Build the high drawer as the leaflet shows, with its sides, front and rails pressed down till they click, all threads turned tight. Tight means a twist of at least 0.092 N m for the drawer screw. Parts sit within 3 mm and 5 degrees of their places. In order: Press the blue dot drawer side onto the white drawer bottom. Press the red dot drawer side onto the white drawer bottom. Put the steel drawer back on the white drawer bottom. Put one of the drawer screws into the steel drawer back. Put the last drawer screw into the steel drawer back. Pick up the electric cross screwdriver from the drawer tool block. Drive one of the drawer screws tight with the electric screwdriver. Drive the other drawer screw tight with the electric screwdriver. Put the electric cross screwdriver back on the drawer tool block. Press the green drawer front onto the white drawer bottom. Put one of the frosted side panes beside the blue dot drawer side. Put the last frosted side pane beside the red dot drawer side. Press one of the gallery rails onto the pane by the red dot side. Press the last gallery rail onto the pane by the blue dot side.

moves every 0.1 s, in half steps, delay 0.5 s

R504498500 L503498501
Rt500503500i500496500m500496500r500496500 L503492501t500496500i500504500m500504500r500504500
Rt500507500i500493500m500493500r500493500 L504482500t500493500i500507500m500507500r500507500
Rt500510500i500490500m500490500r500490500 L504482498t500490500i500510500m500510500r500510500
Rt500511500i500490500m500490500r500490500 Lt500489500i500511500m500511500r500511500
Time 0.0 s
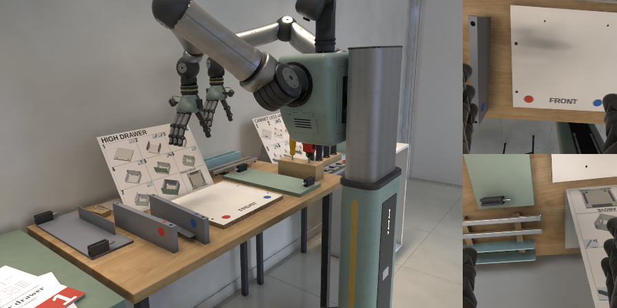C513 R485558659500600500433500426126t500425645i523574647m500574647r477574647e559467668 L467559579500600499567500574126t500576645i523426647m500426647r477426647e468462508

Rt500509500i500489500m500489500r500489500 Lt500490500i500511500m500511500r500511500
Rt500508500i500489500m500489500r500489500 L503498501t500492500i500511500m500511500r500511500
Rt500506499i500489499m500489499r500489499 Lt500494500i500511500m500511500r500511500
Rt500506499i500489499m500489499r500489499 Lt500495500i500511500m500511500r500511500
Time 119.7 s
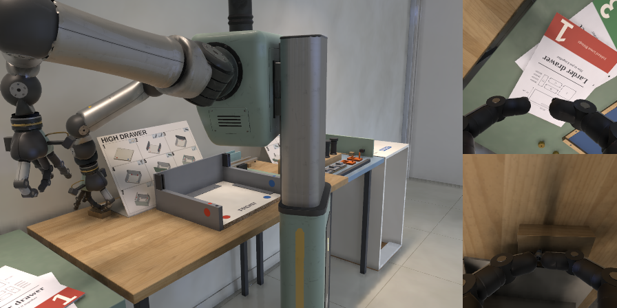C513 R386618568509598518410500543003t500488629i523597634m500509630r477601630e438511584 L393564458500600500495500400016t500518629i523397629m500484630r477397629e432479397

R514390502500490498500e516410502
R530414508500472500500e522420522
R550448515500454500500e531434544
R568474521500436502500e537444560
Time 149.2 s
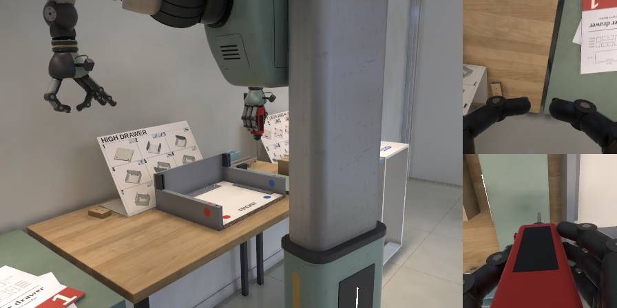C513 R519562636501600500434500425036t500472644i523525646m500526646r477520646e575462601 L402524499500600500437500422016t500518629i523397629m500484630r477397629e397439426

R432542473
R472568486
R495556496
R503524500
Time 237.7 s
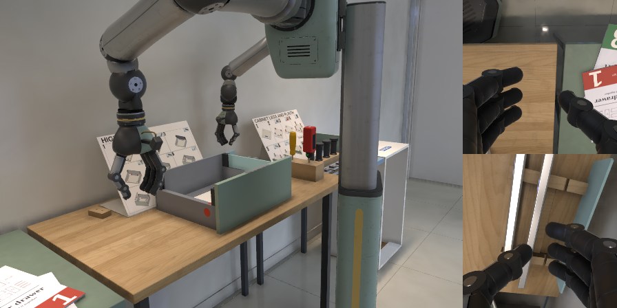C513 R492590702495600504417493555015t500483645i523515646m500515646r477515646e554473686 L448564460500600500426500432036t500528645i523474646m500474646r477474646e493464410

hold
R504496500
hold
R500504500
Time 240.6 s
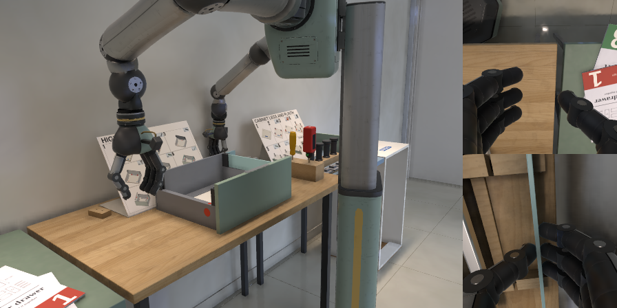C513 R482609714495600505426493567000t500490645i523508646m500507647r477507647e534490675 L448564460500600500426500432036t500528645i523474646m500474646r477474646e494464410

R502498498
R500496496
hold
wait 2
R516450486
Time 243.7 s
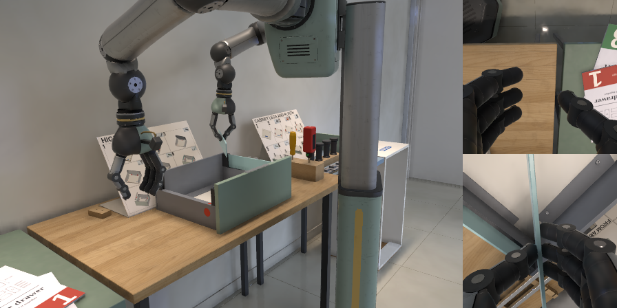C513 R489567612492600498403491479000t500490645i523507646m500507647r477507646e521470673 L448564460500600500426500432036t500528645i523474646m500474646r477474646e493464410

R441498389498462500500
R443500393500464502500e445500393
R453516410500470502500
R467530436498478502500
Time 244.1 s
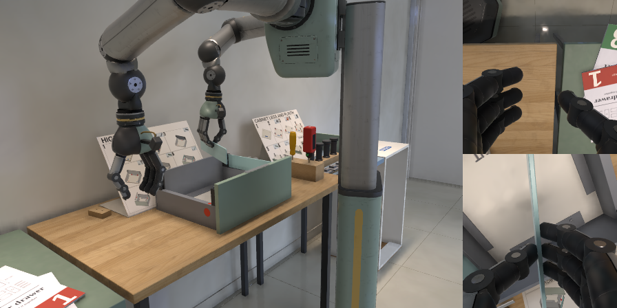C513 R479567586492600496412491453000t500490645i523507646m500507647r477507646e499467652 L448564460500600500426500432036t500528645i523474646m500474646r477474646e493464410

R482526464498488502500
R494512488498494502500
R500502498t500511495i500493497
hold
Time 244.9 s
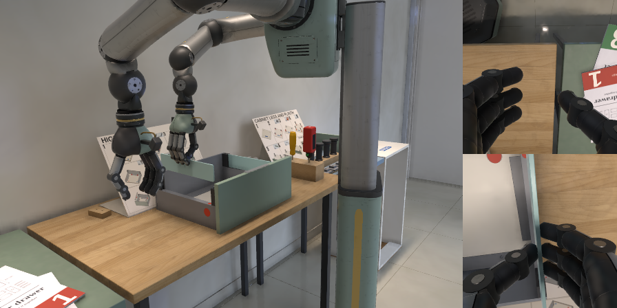C513 R462572554494599492435490425000t500490645i523507646m500507647r477507646e485471625 L448564460500600500426500432036t500528645i523474646m500474646r477474646e493464410

hold
hold
R504498504
R504498504 L502496500
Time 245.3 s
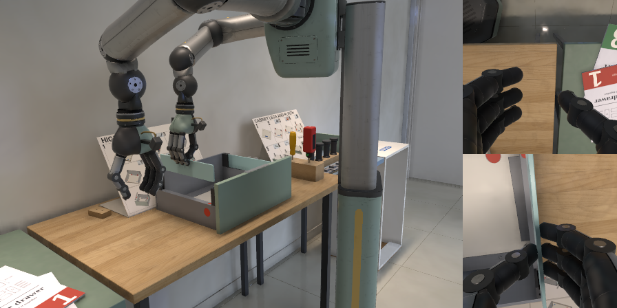C513 R462573554494599492434490425000t500490645i523507646m500507647r477507646e485472625 L448564460500600500426500432036t500528645i523474646m500474646r477474646e493464410

hold
hold
hold
R500514506500500498500t500518491i500490495m500489495r500490495
R496528510t500525486i500486493m500485493r500486493
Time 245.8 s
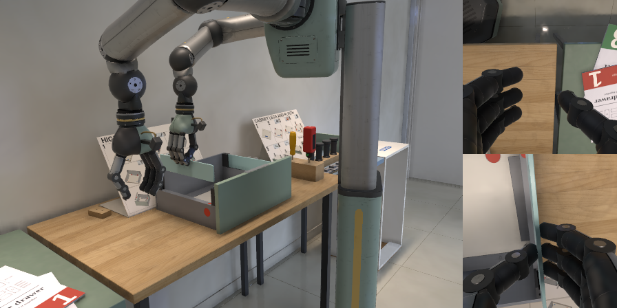C513 R462572555494599492434490425000t500490645i523507646m500507647r477507646e486471626 L448564460500600500426500432036t500528645i523474646m500474646r477474646e493464410

R498520508t500525485
Ri500486493
Rm500485493r500486493
hold
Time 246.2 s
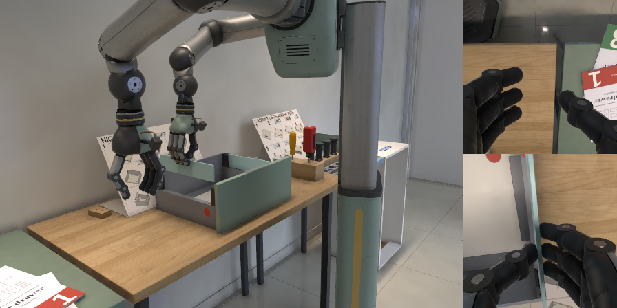C513 R462574555494600492434490425000t500490645i523507646m500507647r477507646e486472626 L448564460500600500426500432036t500528645i523474646m500474646r477474646e493464410

hold
hold
hold
hold
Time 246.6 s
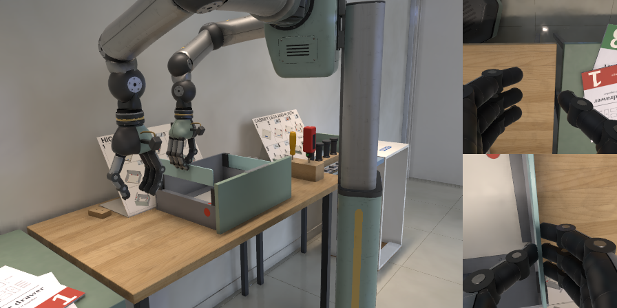C513 R461577556495600492434490425000t500491644i523507646m500507647r477507646e486474626 L448564460500600500426500432036t500528645i523474646m500474646r477474646e493464410

hold
R502500500
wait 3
R504498500498500500500
R504498500496500500500
hold
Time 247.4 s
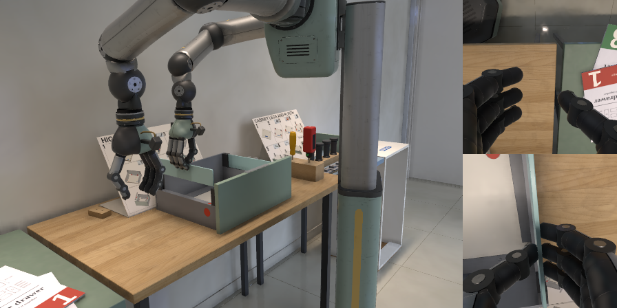C513 R461577556495600492434490425000t500491644i523507646m500507647r477507646e486474626 L448564460500600500426500432036t500528645i523474646m500474646r477474646e493464410

hold
hold
hold
R502502502
R502504502
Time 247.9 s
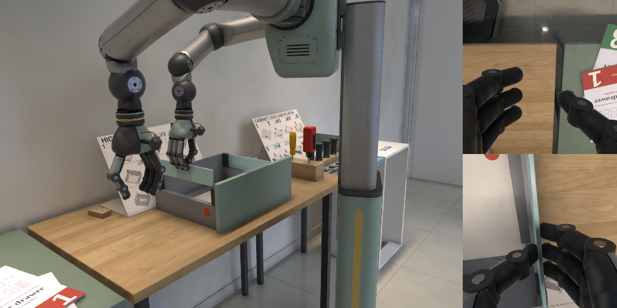C513 R461577556495599490434489425000t500491644i523507646m500507647r477507646e486474627 L448564460500600500426500432036t500528645i523474646m500474646r477474646e493464410

R502504502
R504504502
R504504502
R502504502
R502504500
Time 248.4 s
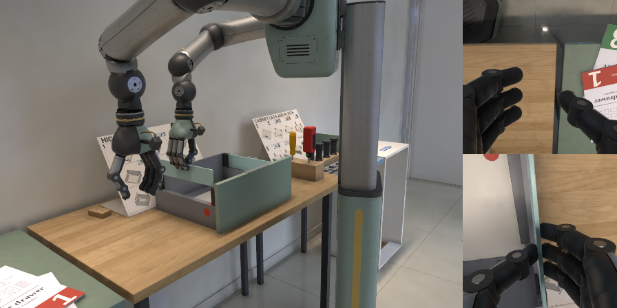C513 R461577556495599490434489425000t500491644i523507646m500507647r477507646e486475626 L448564460500600500426500432036t500528645i523474646m500474646r477474646e493464410

R504506500
R502506502
R502508502
R502508502
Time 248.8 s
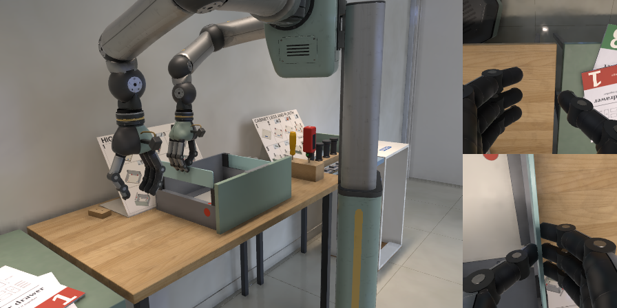C513 R461578556495599490434489425000t500491644i523507646m500507647r477507646e486476626 L448564460500600500426500432036t500528645i523474646m500474646r477474646e493464410

R504508502
R504508502
R502510500
R502508500e498500494
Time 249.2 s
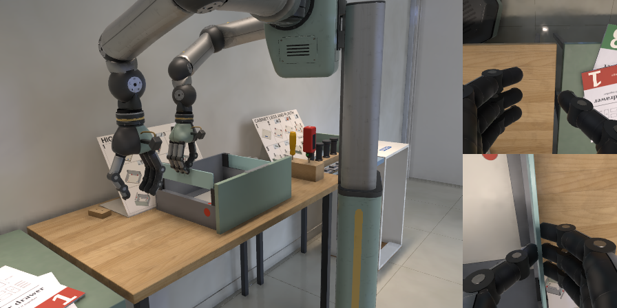C513 R461580556495599490434489425000t500491644i523507646m500507647r477507646e486477626 L448564460500600500426500432036t500528645i523474646m500474646r477474646e493464410

R502508502498500502500
R502508502
R504510502
R502508502
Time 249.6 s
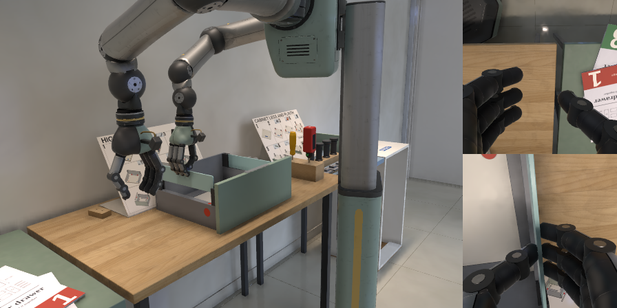C513 R461583556495599490434489425000t500491644i523507646m500507647r477507646e487478626 L448564460500600500426500432036t500528645i523474646m500474646r477474646e493464410

R502508502
R502508500
R502508500
R504508502
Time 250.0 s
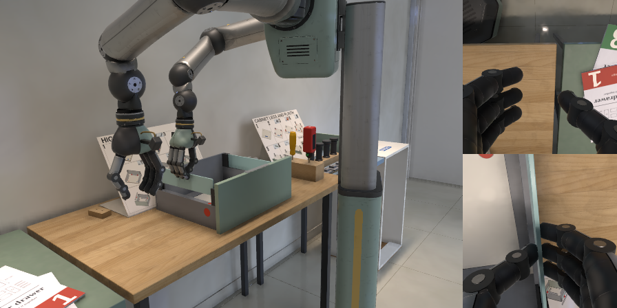C513 R461585556494599489434488425000t500491644i523507646m500507647r477507646e487479626 L448564460500600500426500432036t500528645i523474646m500474646r477474646e494464410

R504508502
R502510502
R502510500
R502508500
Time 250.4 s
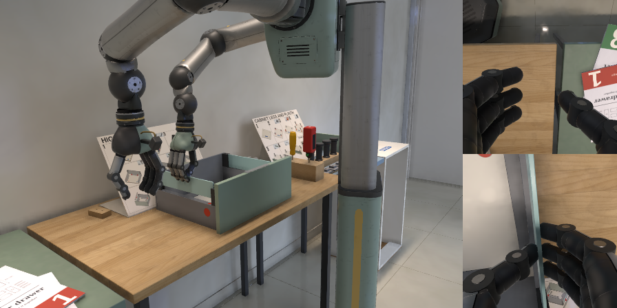C513 R461587556494599490434488425000t500491644i523507646m500507647r477507646e487481625 L448564460500600500426500432036t500528645i523474646m500474646r477474646e494464410

R502508502
R504508502
R504506502
R502498502
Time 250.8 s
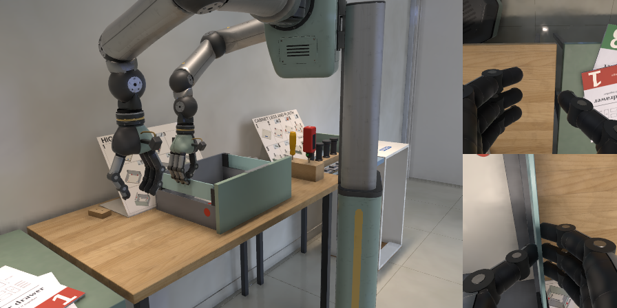C513 R461590556494599489434488425000t500491644i523507646m500507647r477507646e487482625 L448564460500600500426500432036t500528645i523474646m500474646r477474646e494464410

hold
R502498500
hold
hold
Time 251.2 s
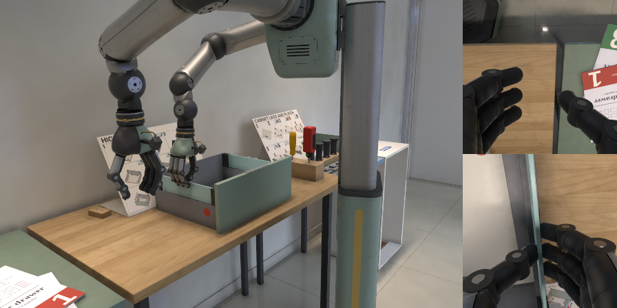C513 R461591556494599489435488425000t500491644i523507646m500507647r477507646e487483624 L448564460500600500426500432036t500528645i523474646m500474646r477474646e494464410

hold
Rt500520489i500487494m500486494r500488495
Rt500509496i500495498m500494498r500495498
Rt500499500i500501500m500501500r500501500
hold
R504500500i500501500m500501500r500501500
Rt500500499i500501500m500501500r500501500
Rt500498500i500502500m500502500r500502500
Rt500494500i500506500m500508500r500506500
Rt500492500i500506500r500506500
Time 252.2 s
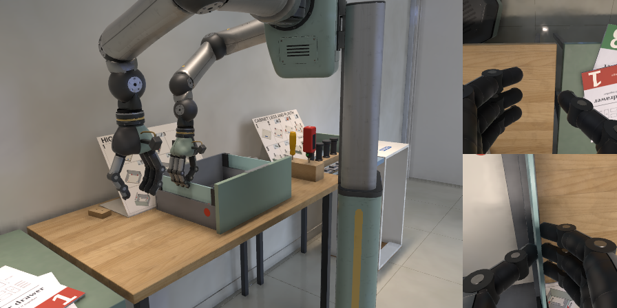C513 R461591556494599489434488425002t500489645i523509646m500508647r477509646e487483624 L448564460500600500426500432036t500528645i523474646m500474646r477474646e494464410

R502498502t500494500m500506500
Rt500497500i500503500r500503500
hold
hold
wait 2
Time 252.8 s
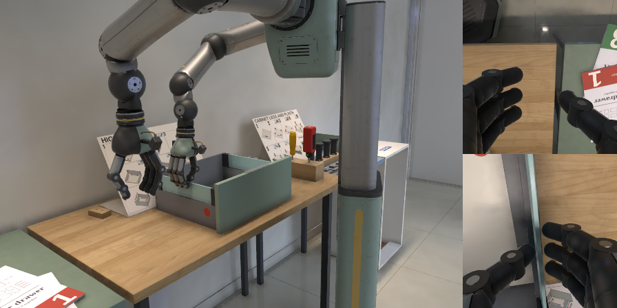C513 R461591555494599489434488425013t500484645i523514646m500515647r477514646e487483624 L448564460500600500426500432036t500528645i523474646m500474646r477474646e494464410

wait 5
R506452510500502500500t500497500i500503500m500503499r500503500
R508414526500506500500
R517432566500520500500i500503500m500502500r500503500
R529474606502532498500e533480586
R533496626502538498500e545486594
R531498626502538498500
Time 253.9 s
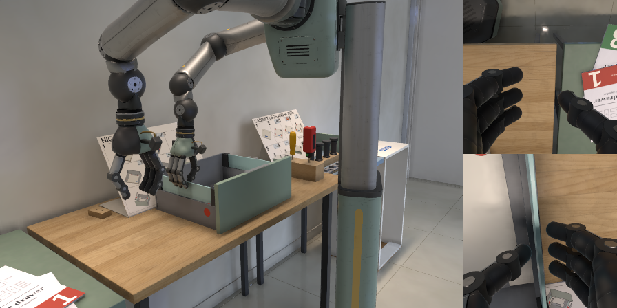C513 R461591556494599490434488426017t500482645i523516646m500516647r477516646e487481626 L448564460500600500426500432036t500528645i523474646m500474646r477474646e494464410

R531500624502538498500
R531500624502540498500
R533500624502540496500e573490579
R533498624502538496500e575484571
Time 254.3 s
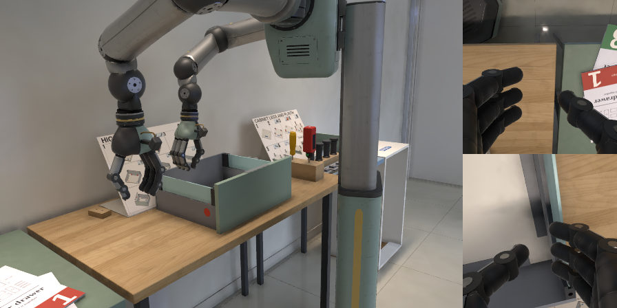C513 R465579572493599492422489438022t500479645i523519646m500519647r477519646e494475644 L448564460500600500426500432036t500528645i523474646m500474646r477474646e494464410

R531498624502538496500e579486565
R531498626502540496500e583488559
R531498626502540498500e585490551
R531500626502538498500e584490545
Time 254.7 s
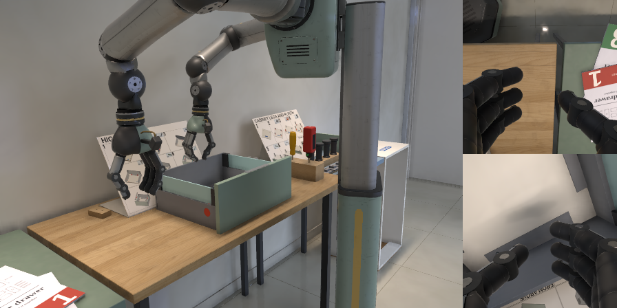C513 R472579599492600495407491463022t500479645i523519646m500519647r477519646e510474664 L448564460500600500426500432036t500528645i523474646m500474646r477474646e494464410

R533500626502538496500e578486537
R531500626500538496500e574490529
R531500624500538496500e570494523
R531498626500540496500e560490517
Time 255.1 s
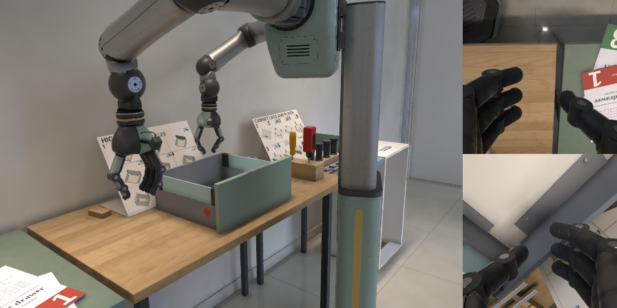C513 R478579626494600498401494492022t500479645i523519646m500519647r477519646e529471677 L448564460500600500426500432036t500528645i523474646m500474646r477474646e494464410

R531498622500538498500
R529498622500538498500
R531500622500538496500
R529504618500538496500
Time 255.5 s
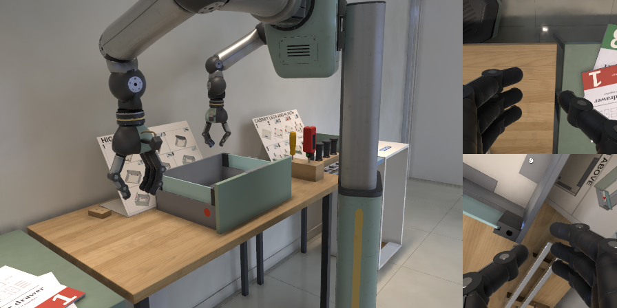C513 R485579654496600500402496521022t500479645i523519646m500519647r477519646e546469684 L448564460500600500426500432036t500528645i523474646m500474646r477474646e494464410

R525524600500532498500
R521548576500524498500e478516496
R510576540502512500500
R502588512502504500500
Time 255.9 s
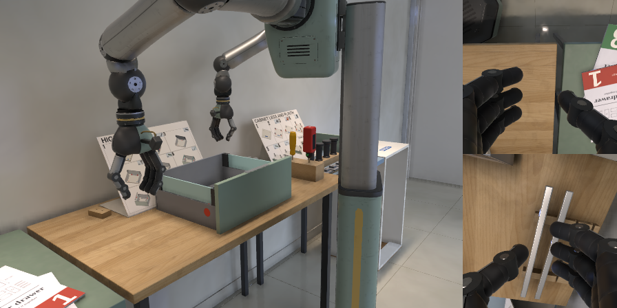C513 R492579681499600500413499549022t500479645i523519646m500519647r477519646e556468686 L448564460500600500426500432036t500528645i523474646m500474646r477474646e494464410

R502568498
R502534496
R502508498
hold
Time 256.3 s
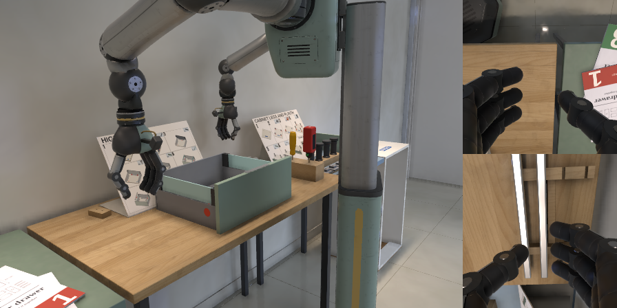C513 R497587701501600500425501566022t500479645i523519646m500519647r477519646e554472686 L448564460500600500426500432036t500528645i523474646m500474646r477474646e494464410

hold
hold
hold
R502500500
